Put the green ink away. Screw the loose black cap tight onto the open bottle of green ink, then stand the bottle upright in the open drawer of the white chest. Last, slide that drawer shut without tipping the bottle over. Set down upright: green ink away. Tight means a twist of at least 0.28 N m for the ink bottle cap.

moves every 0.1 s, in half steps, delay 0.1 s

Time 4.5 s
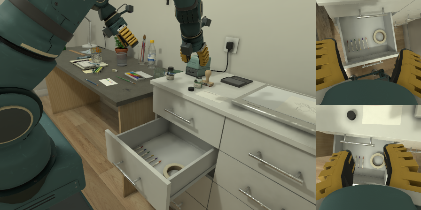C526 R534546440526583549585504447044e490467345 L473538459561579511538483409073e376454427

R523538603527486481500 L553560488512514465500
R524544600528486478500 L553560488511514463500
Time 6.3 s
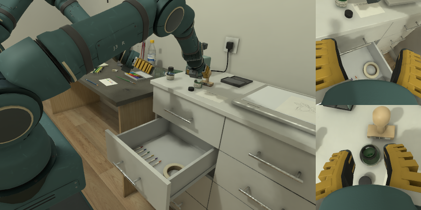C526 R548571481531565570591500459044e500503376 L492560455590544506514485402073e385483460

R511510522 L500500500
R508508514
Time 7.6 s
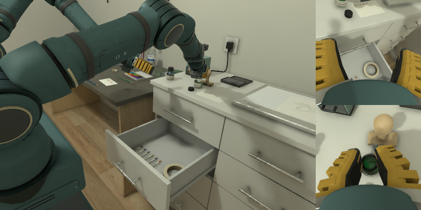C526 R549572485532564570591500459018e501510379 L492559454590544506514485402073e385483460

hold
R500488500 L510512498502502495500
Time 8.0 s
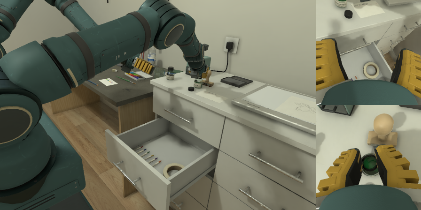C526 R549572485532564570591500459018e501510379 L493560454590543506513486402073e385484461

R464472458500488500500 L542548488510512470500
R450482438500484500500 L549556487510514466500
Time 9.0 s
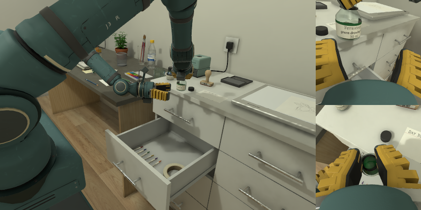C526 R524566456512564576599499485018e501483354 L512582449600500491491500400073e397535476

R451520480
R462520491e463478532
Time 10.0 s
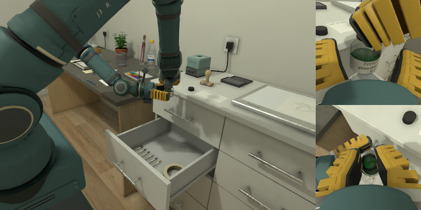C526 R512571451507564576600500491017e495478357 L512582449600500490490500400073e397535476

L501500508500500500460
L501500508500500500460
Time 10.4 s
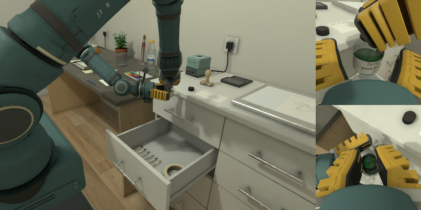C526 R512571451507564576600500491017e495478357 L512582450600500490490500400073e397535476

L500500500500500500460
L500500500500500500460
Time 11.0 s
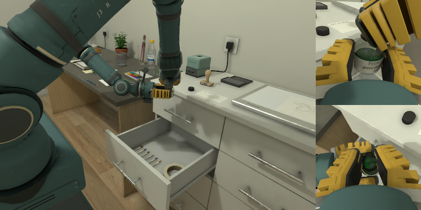C526 R512571450507564576600500491018e495478357 L512582450600500490490500400038e396535476

hold
hold
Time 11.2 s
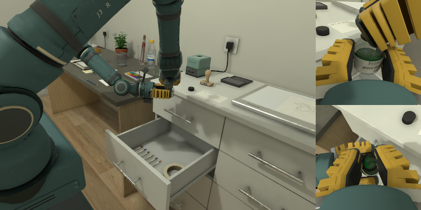C526 R512571450507564576600500491018e495478357 L512582450600500490490500400038e396535476

hold
hold
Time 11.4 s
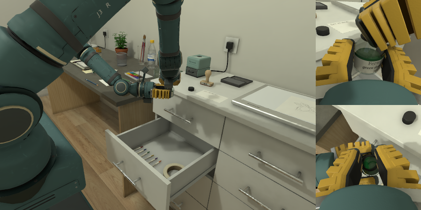C526 R512571450507564576600500491018e495478357 L512582450599500490490500401038e396535476

R498500501500502500531
hold
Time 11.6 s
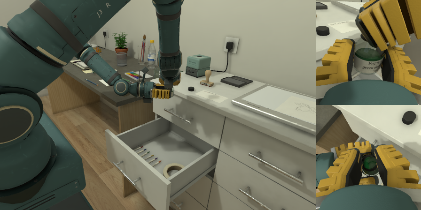C526 R512571450507564576600500491018e495478357 L512582450599500490490500401038e396535476

hold
hold
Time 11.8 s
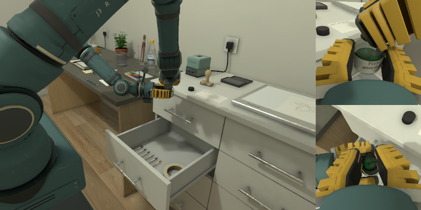C526 R512571451507564576600500490018e494477358 L512582450599500490490500401038e396535476

hold
hold
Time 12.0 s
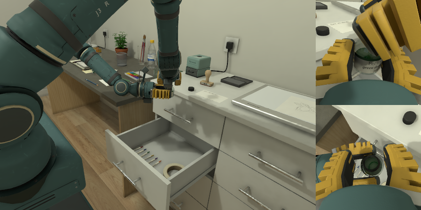C526 R512571451507564576600500490043e494477358 L512582450600500490490500400038e396535476

R500492496
R500476489
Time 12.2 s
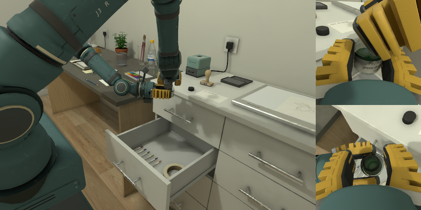C526 R512571451508564576600500490043e494477358 L512582450600500490490500400038e396535476

R503462486496500501500
R509456490490504502500 L500498500
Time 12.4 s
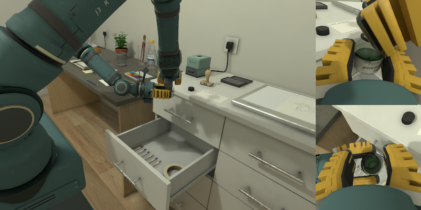C526 R512570450508564576600500490043e494476356 L512582450600500490490500400038e396535476

R520464503482508503500
R526482522474512506500
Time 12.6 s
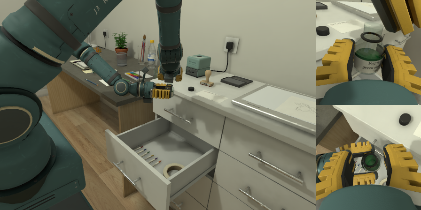C526 R513564448508567574599500489043e495474352 L512582450600500490490500400038e396535476

R534498532469514508500
R535502536469514508500
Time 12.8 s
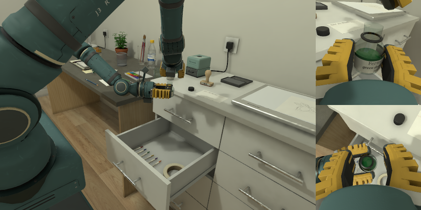C526 R515562449509571570599501486043e497476351 L512582450600500490490500400038e396535476

R535500534469514508500
R535500536467516509500
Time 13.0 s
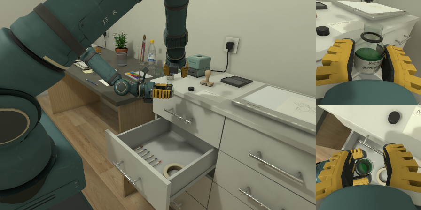C526 R519562454510580559598502480043e500480353 L512582450600500490490500400038e396535476

R535502536467516509500
R535504536467516509500
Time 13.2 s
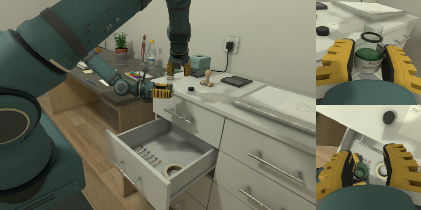C526 R522562456511585551597502476043e500484359 L512582450600500490490500400038e396535476

R532508533469514508500
R532512533468514506500
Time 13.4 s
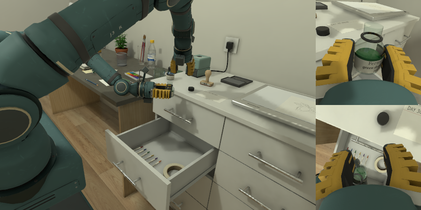C526 R527562461510592537595502469043e500490366 L512582450600500490490500400038e396535476

R535524536474512506500
R543540543
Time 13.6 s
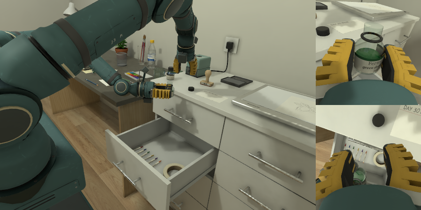C526 R529563463509595529594502465043e498497374 L512582450600500490490500400038e396535476

R544548541
R534542532
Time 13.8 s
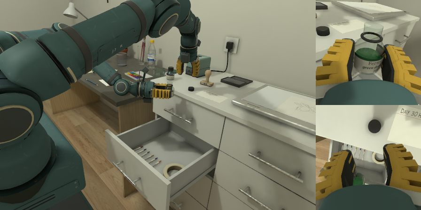C526 R534567469508598521592501461043e497507382 L512582450600500490490500400038e396535476

R519524521501500497500
R507508508
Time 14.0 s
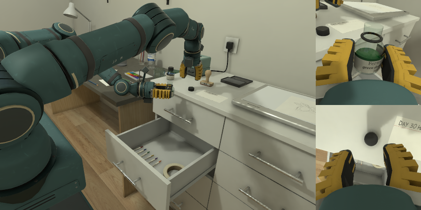C526 R537572472508598520592501461043e495516387 L512582450600500490490500400038e396535476

hold
R502500499
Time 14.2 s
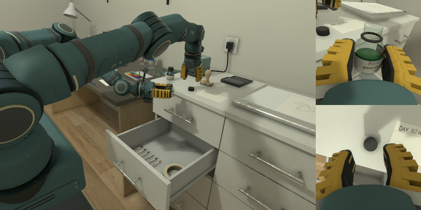C526 R538573473508598521592500462043e494519389 L512582450600500490490500400038e396535476

hold
hold
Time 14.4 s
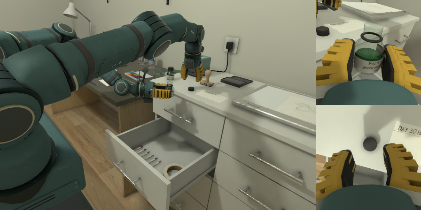C526 R538573473509597521592500462043e494519389 L512582450600500490490500400038e396535476

R503518501
R505536502
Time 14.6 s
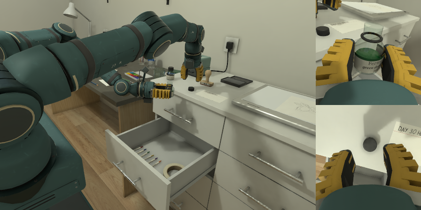C526 R538573473509597521592500461043e494519389 L512582450600500490490500400038e396535476

R506550504
R504546505
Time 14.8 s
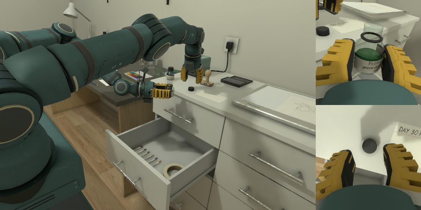C526 R539575473509597521592500462043e494522389 L512582450600500490490500400038e396535476

R501540502
R500532500
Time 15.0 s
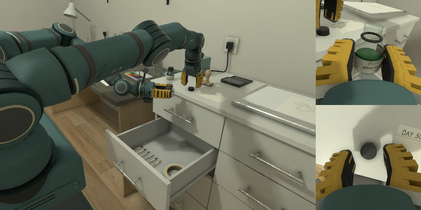C526 R539581474509597521592500461043e494525390 L512582450600500490490500400038e396535476

R502518499
hold
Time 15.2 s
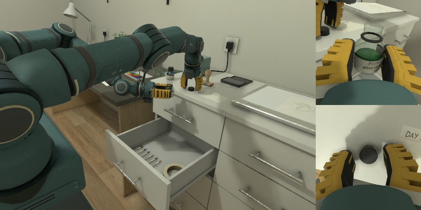C526 R539585474509597521592500461043e494527391 L512582450600500490490500400038e396535476

hold
R500500500500500500460
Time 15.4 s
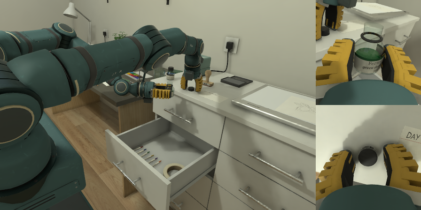C526 R539586474509597521592500461043e494527391 L512582450600500490490500400038e396535476

R500500500500500500460
R500500500500500500460
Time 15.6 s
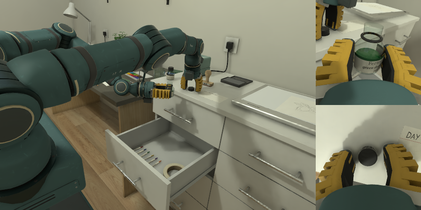C526 R539586474509597521592500461043e494527391 L512582450600500490490500400038e396535476

R500500500
R500500500500500500464
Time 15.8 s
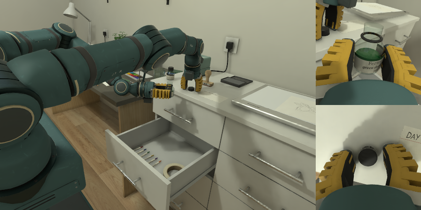C526 R539586474509597521592500461042e494527391 L512582450600500490490500400038e396535476

hold
hold
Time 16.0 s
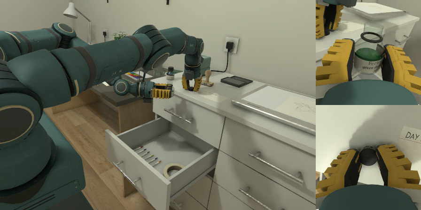C526 R539585474509597521592500461022e494527390 L512582450600500490490500400038e396535476

hold
hold
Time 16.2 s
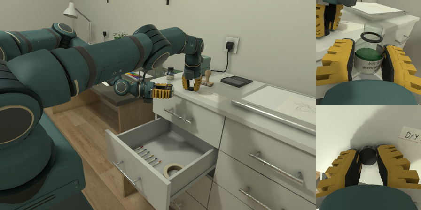C526 R539585474509597521592500461021e494527390 L512582450600500490490500400038e396535476

hold
hold
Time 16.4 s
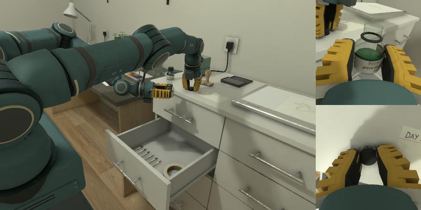C526 R539585474509597521592500461021e494527390 L512582450600500490490500400038e396535476

R500486500
R500462500
